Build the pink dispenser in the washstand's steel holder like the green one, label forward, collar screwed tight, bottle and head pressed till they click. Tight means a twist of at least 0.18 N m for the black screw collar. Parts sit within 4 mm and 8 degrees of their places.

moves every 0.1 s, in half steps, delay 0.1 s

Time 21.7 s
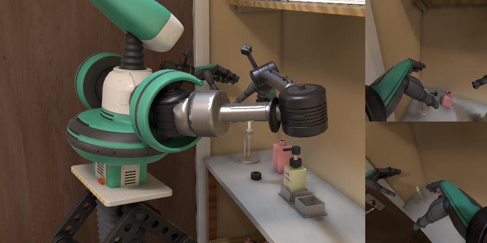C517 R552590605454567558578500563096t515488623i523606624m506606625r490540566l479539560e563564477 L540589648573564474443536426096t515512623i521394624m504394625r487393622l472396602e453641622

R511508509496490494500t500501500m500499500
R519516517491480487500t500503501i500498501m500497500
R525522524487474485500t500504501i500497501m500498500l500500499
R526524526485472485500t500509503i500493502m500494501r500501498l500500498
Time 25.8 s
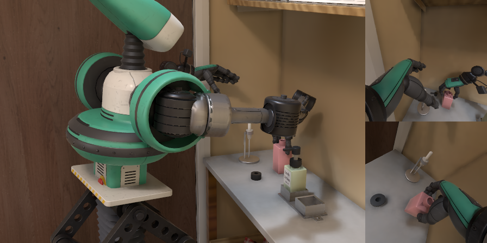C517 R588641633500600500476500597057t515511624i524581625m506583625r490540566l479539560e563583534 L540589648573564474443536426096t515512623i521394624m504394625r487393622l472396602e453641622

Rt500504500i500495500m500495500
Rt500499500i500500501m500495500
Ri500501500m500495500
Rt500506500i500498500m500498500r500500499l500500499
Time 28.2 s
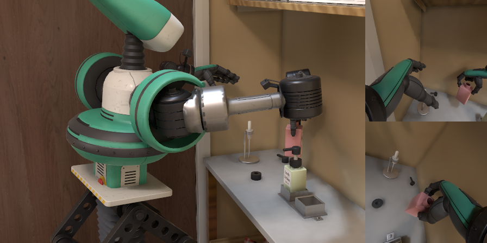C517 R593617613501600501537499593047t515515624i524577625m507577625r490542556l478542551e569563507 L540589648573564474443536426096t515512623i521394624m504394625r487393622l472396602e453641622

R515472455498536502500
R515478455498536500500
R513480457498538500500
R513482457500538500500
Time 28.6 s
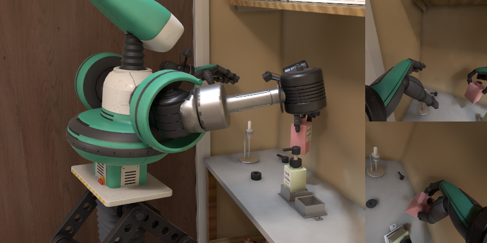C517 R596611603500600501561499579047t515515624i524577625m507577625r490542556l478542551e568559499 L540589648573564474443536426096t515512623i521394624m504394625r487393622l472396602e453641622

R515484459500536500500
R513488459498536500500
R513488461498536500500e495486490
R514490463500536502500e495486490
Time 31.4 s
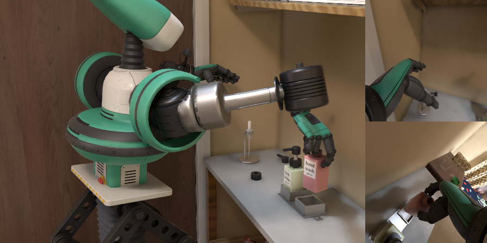C517 R594622552500600501550501414047t516515624i524577625m507577625r490543556l478542551e567556493 L540589648573564474443536426096t515512623i521394624m504394625r487393622l472396602e453641622

R493528514500532500500e506502536
R495526518500528502500
R497514510500516502500
hold
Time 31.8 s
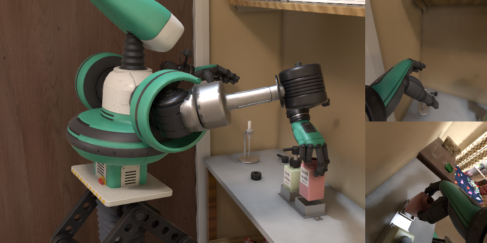C517 R592629554500600500527500404047t516515624i524577625m507577625r490543556l478542551e568557501 L540589648573564474443536426096t515512623i521394624m504394625r487393622l472396602e453641622

hold
R500498500
hold
R500498502
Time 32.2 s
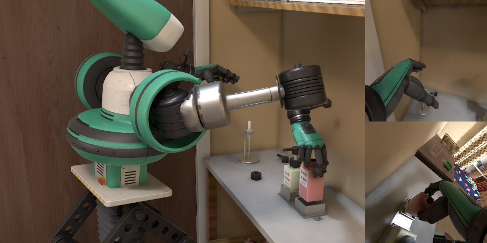C517 R592629554500600500526500403047t516515624i524577625m507577625r490543556l478542551e568558501 L540589648573564474443536426096t515512623i521394624m504394625r487393622l472396602e453641622

hold
R500498500
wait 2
R498514502500500496500t501525495i499488498m499488497r500500501
R496530502500498494500t502537489i498481496m499482494
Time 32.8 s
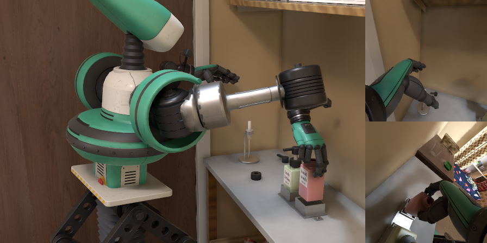C517 R592629555500600500526500403047t516515624i524577625m507577625r490543556l478542551e568558501 L540589648573564474443536426096t515512623i521394624m504394625r487393622l472396602e453641622

R496540500t503538489
R498542500i498480496m499481494r500500499
R500538500
R500532500
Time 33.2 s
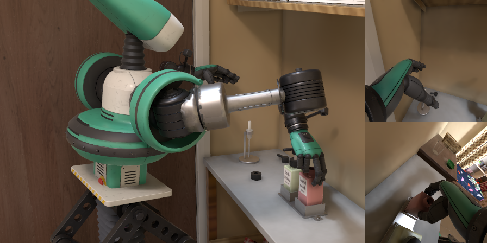C517 R592637555502600500526499404046t515516624i524576625m506576625r490543557l478542551e569561503 L540589648573564474443536426096t515512623i521394624m504394625r487393622l472396602e453641622

R500528500
R498536498
R500536500
R500536500
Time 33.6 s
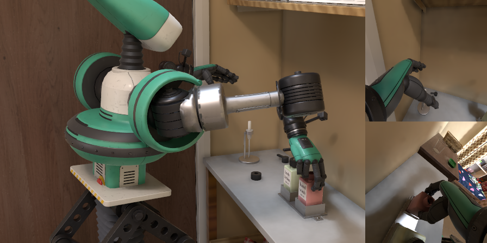C517 R592640555504600500526499404046t515516624i524577625m506576625r490543556l478542551e569563503 L539589648573564474443536426096t515512623i521394624m504394625r487393622l472396602e453641622

hold
hold
hold
R500522500e500498504
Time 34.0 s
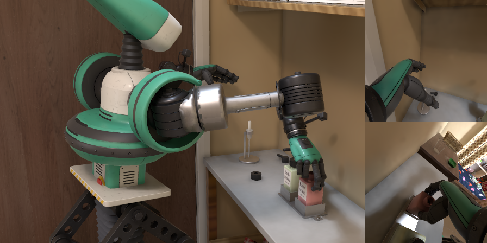C517 R592640555504600501526499404046t515516624i524577625m506577625r490543556l478542551e569563503 L539589648573564474443536426096t515512623i521394624m504394625r487393622l472396602e453641622

R500510500
R500500500
R500492500
R500492500
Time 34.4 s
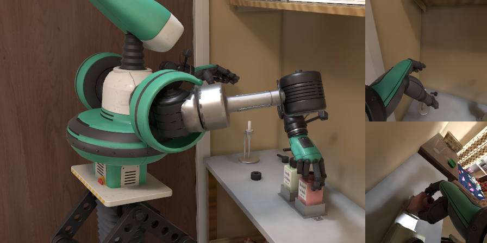C517 R592639555502600500527500404046t515516624i524577625m506577625r490543556l478542551e569562503 L540589648573564474443536426096t515512623i521394624m504394625r487393622l472396602e453641622

R500492500
hold
Rt503538489
Rt502530493i499485497m500485496 L498504500
Rt501510499i500495499m500495499 L500522498496498498500e469508488
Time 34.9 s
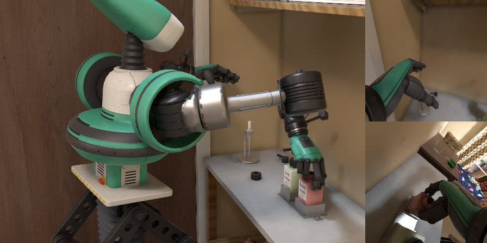C517 R592639555502600500527500404046t515516624i524576625m506576625r490543556l478542551e569562503 L540589648573564474443536426096t515512623i521394624m504394625r487393622l472396602e453641622

R500490500t500499500i500501500m500501500 L502542496490494493500e441514478
R498470500500496498500i500501500 L504560494487492491500e418516473
R498446502500494498500 L505572490485492489500e408512470
R498428500502492498500t500500499i500501500m500501500 L499574486485492489500e404504468
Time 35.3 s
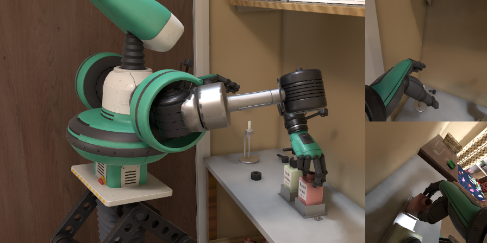C517 R592635555503600500528499404050t515513624i524578626m506578626r490543556l478542551e569560502 L541599647577558473448533421096t515512623i521394624m504394625r487393622l472396602e442643619

R498420502502490496500t500496500i500504500m500504500r500499502l500499501e489454485 L493574482487492491500e406496468
R493418514502486496500t500492500i500509500m500509500r500497503l500499504e484444497 L490570475487492491500e414490460
R488424529502480494500t500498501i500503500m500503500r500498506l500499503e486452507 L484570471487492489500e423488449
R483442549505474492500t500499500i500502500m500502500r500499504l501499505e491466519 L478566469487492489500e427486443
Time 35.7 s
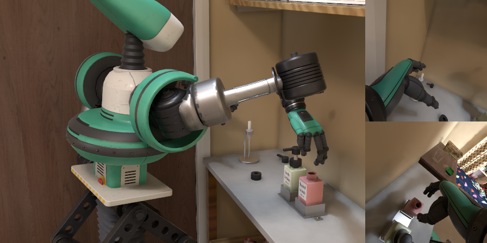C517 R591618557506600503537501407060t515509624i524584626m506584626r490541559l478540554e566551500 L539614642582550472455528415096t515512623i521394624m504394625r487393622l472396602e423643611

R478462567505468490500t500503500i500498500m501498500r500500507l501499505 L474562466487492491500e431478448
R475476579507466488500t500505500m501498500r500500504 L470556462485492491500e431470451
R475486583509466489500t500502500i500498500r500500503 L465554460485494491500e433464450
R475494583509466491500t500505500i500498500m500497499 L465552460485494489500e446464436
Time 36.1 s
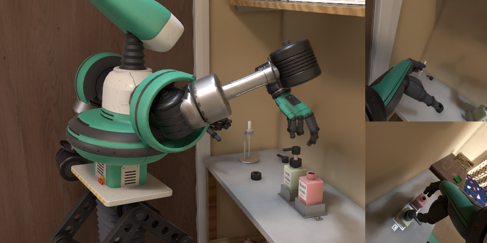C517 R587610572512599509558500418055t515512625i524583626m507582626r490540565l479539559e564545506 L533627634587541473462522410096t515512623i521394624m504394625r487393622l472396602e407638600

R475496581509466491500t501513498i499493499m499493498r500500498l500500498 L468550462485492489500e460466431
R475496581511466491500t500503500i500496500m500497500r500500501l500500501 L478544471487492491500
R475498581512466493500t500506499i500495500m500496500r500500499l501500500 L487536481490496495500
R477498583512466493500t499497501i500499500m500499501r500500501l500500501 L495520492494498498500
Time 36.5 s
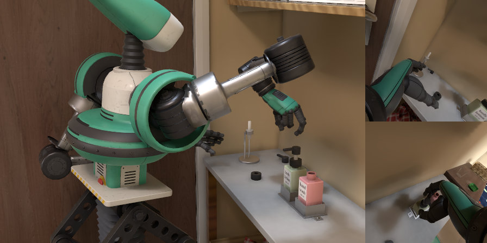C517 R581609590515597519576501436043t515520624i524578625m506577625r490540565l479539559e563543515 L527637627591532474469515406096t515512623i521394624m504394625r487393622l472396602e398631586

R477500583512466493500t500504500i500498500m500498500
R477500583512466493500t501512498i499494499m500494499r500501498l500500498e492500536 L500500500
R477500581512466495500t500502500i500496500m500496500r500500501l501500500e492500532
R477500581514466495500t500503500i500497500m500497500r500500501e494506530
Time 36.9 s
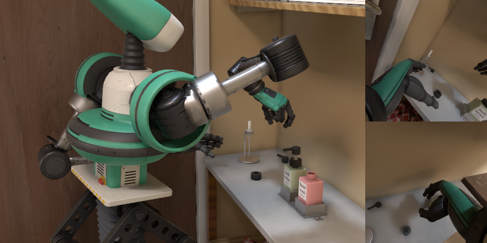C517 R576609609514594531590501457031t516527623i523573625m506573625r490541564l479539558e562544523 L527638627592531474469513406096t515512623i521394624m504394625r487393622l472396602e398630584

R477502581514466495500t499496501i501500501e494508530
R477504581514466495500t499500500
R479504581514466497500t500505499i500497499m500497499r500500498l500500499
R479506581514466499500t500499500i500498499m500499500r500500501l500500501
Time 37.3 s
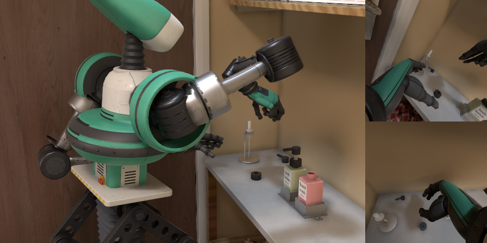C517 R571609627508590542598500481032t515525624i524572626m506571625r490540566l479539559e560546530 L527638627592531474469513406096t515512623i521394624m504394625r487393622l472396602e398630584

R481508581514466499500i500499500m500499501r500500501l500500501e496520526
R481508581516466499500t500500501i500499500m500500501r500500501l500500501e494520530
R481508581516466501500t500499500i500500501e496526528
R481514577514468501500t500503500i500499500m500498500r500500499e496534528
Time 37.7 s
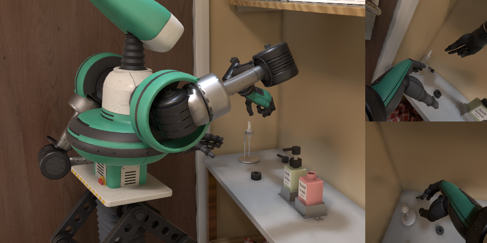C517 R566611645496586551600500507029t515525624i524569625m506570625r490540566l479539560e559550537 L527638627592531474469513406096t515512623i521394624m504394625r487393622l472396602e398630584

R486524567514470501500t500499500m500499500e496536528
R491534546512478501500
R497534522508486501500m500501500
R500524506
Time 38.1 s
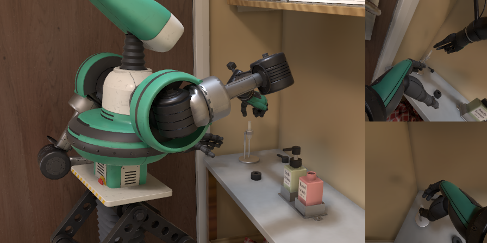C517 R562616658485582556597499526029t515525624i524569625m506569625r490540566l479539560e558557542 L527638627592531474469513406096t515512623i521394624m504394625r487393622l472396602e398630584

R502508500502498500500
hold
hold
hold
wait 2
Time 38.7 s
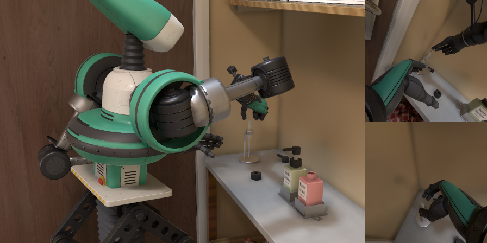C517 R562618658484581557596499528029t515525624i524569625m506570625r490540566l479539560e559560543 L527638627592531474469513406096t515512623i521394624m504394625r487393622l472396602e398630584

R500498498
hold
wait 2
R500516504500500502500m500499500
R500532506t500501500i500499500m500498500
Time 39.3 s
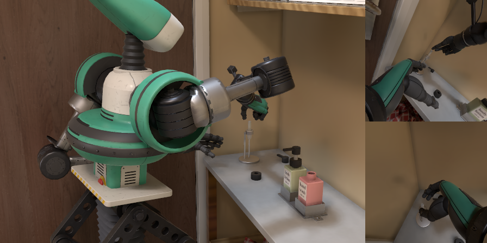C517 R563618658484581557596499528029t515525624i524569625m506570625r490540566l479539560e559559542 L527638627592531474469513406096t515512623i521394624m504394625r487393622l472396602e398630584

R499538510t500504499m500498499l500500499
R497532512t500501500m500499500l500500499e493518516
R497518508t500503500m500498500e493506512
R498506502t500504500i500498500m500498500r500500498l500500498
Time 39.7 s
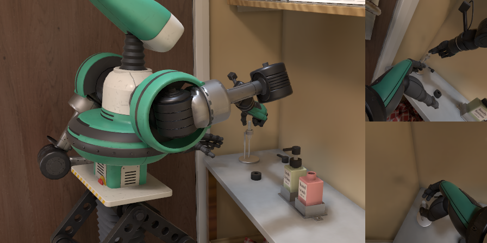C517 R562625660483581556596500528026t515527624i524568625m506568625r490540565l479539559e558564545 L527638627592531474469513406096t515512623i521394624m504394625r487393622l472396602e398630584

Rt500501500i500499500m500499500r500500501l500500501
Rt500500501i500498500m500498500r500500501
Rt500503500i500496500m500496500
Rt500504500m500495500
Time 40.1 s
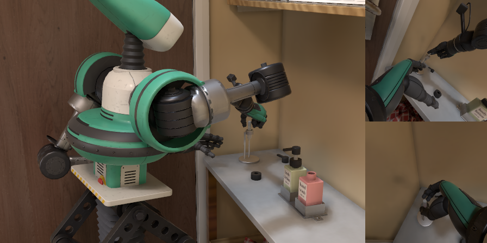C517 R562626660483581557596500528023t515529624i524566625m506566625r490540566l478539559e558564545 L527638627592531474469513406096t515512623i521394624m504394625r487393622l472396602e398630584

Rt500505500i500496500m500495500
Rt500504500i500496500m500495500
Rt500504500i500496500m500495500
Rt500504500i500496500m500495500
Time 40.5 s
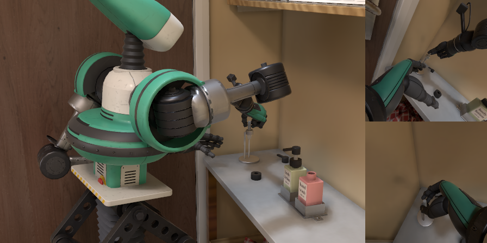C517 R562626660484581557596500528012t515534624i524561625m506560625r490540566l478539560e558564545 L527638627592531474469513406096t515512623i521394624m504394625r487393622l472396602e398630584

Rt500499500i500495500m500500499
Ri500495500m500501499
Ri500495500
Ri500495500
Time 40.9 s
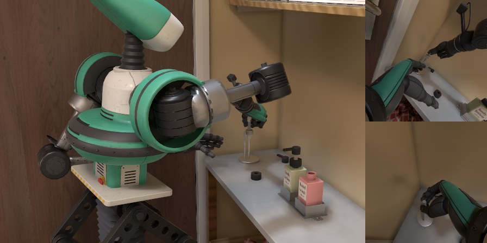C517 R562626660484581557596500528009t515534625i524556625m506558625r490540566l478539560e558564545 L527638627592531474469513406096t515512623i521394624m504394625r487393622l472396602e398630584

Rt500505499i499499499m500499500l501500499
Rt500506499r500500498l501500498
Rt500506499i499500499m500498500r500500497l501500497
Rt500504499i500498499r500500497
